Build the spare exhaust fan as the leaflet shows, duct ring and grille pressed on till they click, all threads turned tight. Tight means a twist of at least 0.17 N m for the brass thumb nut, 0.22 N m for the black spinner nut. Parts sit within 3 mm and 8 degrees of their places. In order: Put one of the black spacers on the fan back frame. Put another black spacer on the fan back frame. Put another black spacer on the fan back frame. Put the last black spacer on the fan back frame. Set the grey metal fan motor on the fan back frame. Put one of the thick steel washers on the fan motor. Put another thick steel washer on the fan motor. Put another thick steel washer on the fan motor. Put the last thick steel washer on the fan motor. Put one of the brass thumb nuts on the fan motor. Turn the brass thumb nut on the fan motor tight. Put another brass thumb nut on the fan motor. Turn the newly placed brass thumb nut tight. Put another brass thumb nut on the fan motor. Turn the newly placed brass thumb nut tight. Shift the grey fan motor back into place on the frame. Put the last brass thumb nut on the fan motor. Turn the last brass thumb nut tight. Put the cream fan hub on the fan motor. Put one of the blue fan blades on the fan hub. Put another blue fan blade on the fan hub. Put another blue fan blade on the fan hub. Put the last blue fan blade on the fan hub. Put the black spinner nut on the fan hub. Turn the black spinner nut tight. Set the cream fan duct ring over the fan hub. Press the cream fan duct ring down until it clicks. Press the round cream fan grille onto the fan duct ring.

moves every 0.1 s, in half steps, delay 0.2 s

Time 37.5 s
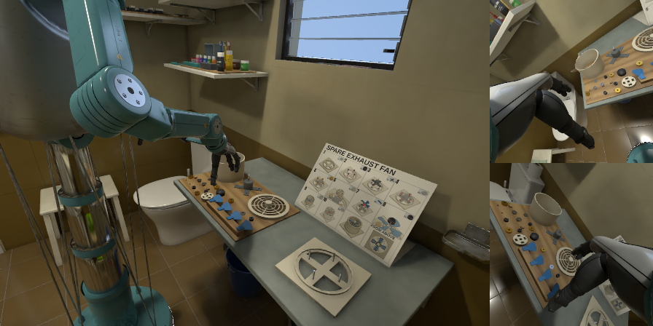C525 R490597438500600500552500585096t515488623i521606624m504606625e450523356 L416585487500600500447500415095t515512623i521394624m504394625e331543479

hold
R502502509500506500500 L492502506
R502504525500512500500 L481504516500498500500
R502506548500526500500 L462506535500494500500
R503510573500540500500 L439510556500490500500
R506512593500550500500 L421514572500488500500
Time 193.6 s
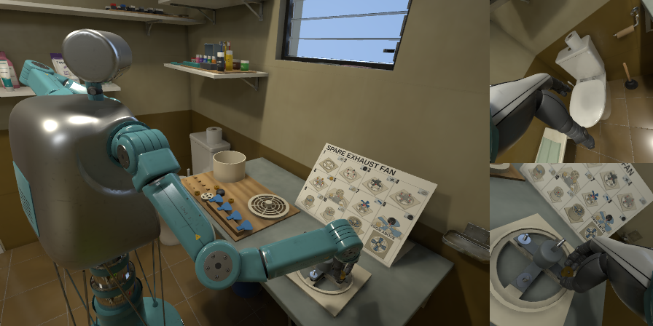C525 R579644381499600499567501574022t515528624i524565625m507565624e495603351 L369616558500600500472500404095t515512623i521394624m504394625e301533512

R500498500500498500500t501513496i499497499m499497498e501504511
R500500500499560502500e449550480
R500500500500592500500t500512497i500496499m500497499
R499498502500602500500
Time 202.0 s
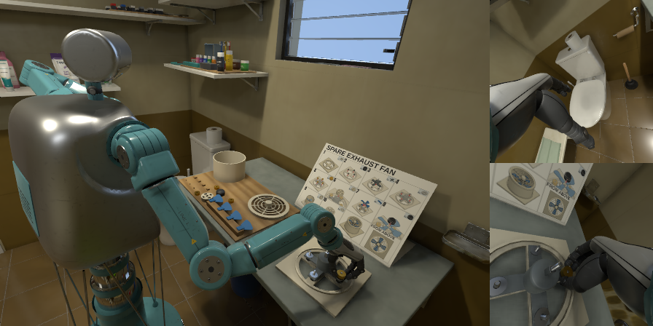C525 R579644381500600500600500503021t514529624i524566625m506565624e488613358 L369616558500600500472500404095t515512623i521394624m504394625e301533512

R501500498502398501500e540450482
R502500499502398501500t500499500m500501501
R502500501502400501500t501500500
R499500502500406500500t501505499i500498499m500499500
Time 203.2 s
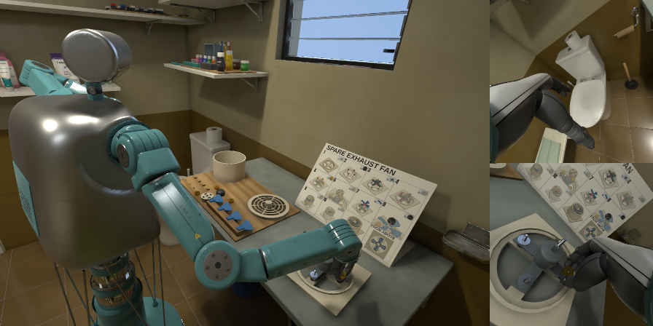C525 R579644382500600500581501558017t516531624i523563625m506564625e494604349 L369616558500600500472500404095t515512623i521394624m504394625e301533512

R501498498500602500500t501508498i500496499m500496499
R501498496500604500500t500502499i500499500m500499500
R501498498498594499500t500499500i500501500m500501500
R501498498498558499500t500499500i499502500m500502500
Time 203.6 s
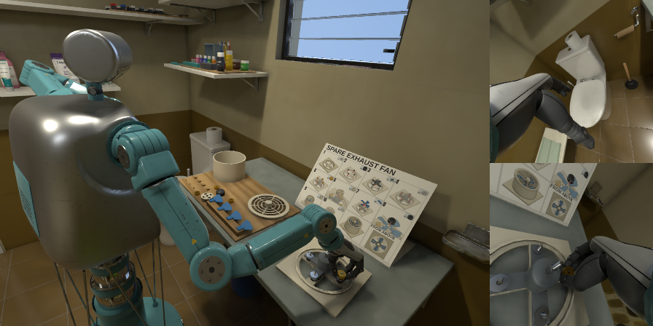C525 R579644382499600501599501489017t516531624i524563625m507564625e489612356 L369616558500600500472500404095t515512623i521394624m504394625e301533512

Rt500499500i499502500m500502500
Rt500499500i500502500
R498502499498500499500
hold
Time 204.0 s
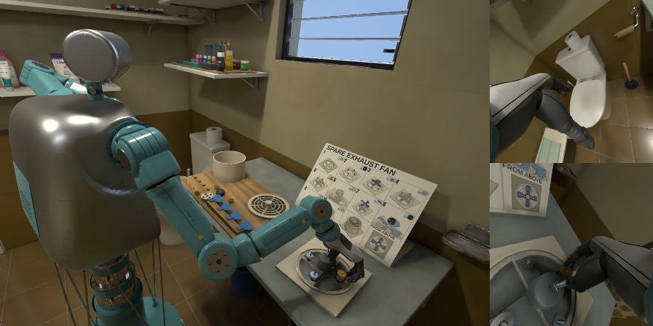C525 R579644381500600500589500455022t515529624i523565625m507566625e491615366 L369616558500600500472500404095t515512623i521394624m504394625e301533512

Rt500499500
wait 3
R499502502t501498500
hold
hold
R499502502500458500500t501498500
R499502502500418500500
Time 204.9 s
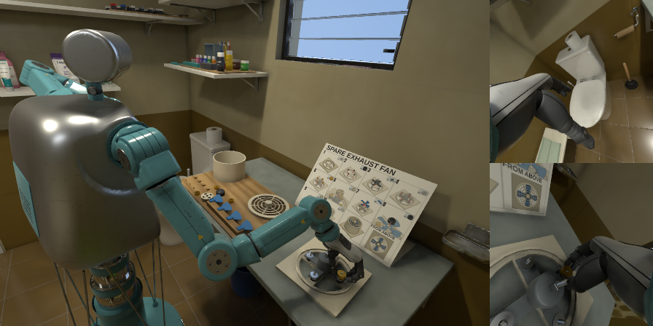C525 R579644381500600500589500455023t515529624i524566625m507567625e491615366 L369616558500600500472500404095t515512623i521394624m504394625e301533512

R501500498500400500500t501498500
R502498499502398501500t500499500
R502498501502396501500
R500496500502398499500t499500500e526456472
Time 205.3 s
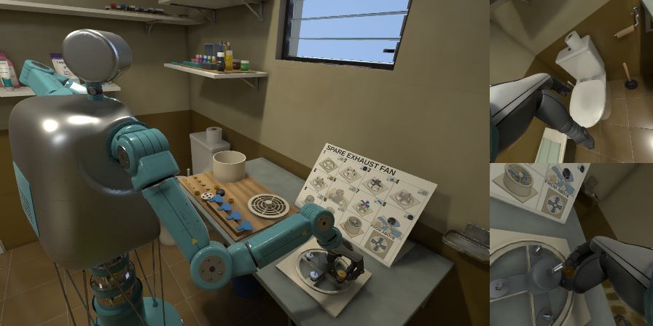C525 R579645381500600499600500500024t516527624i524566625m507567625e489612356 L369616558500600500472500404095t515512623i521394624m504394625e301533512

R501496498502398499500
R502498501502398499500t499502500i500498500m500497500
R502498501501402498500t500504500i500496500m500496500
R502498501501410498500
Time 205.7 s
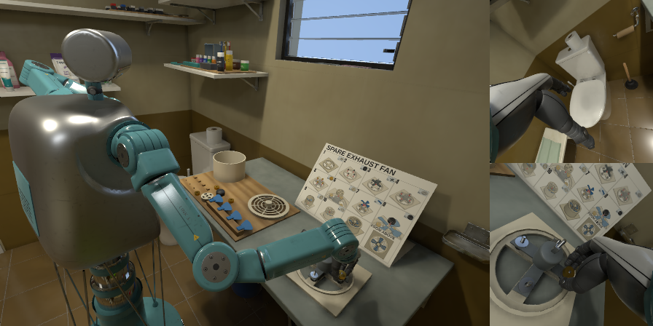C525 R579645381499600500574501567025t515527624i524566625m507567625e494603349 L369616558500600500472500404095t515512623i521394624m504394625e301533512

R500498500500462500500t500501500i500501500m500499500
R500498500500532500500t500505499i500500499m499498499e473528486
R501500498500578500500t500511497i499497499m499496498
R501500496500596500500t501512497m499495498
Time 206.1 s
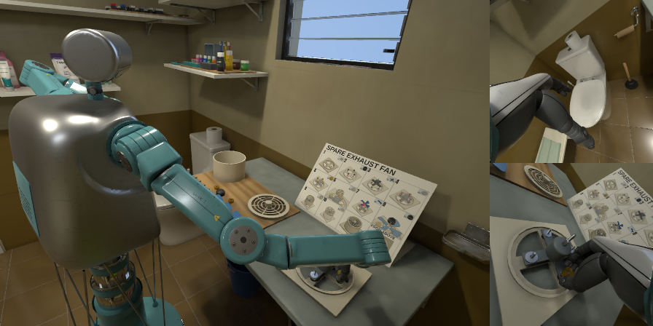C525 R579644382500600500528500596020t516528624i524563625m507563625e506593355 L369617558500600500472500404095t515512623i521394624m504394625e301533512

R500500500500600500500t501511497i499496499m500493497e441550482
R500498500501602498500i500495499m500492497
R500498500501602498500
R500500500500602500500e484542545
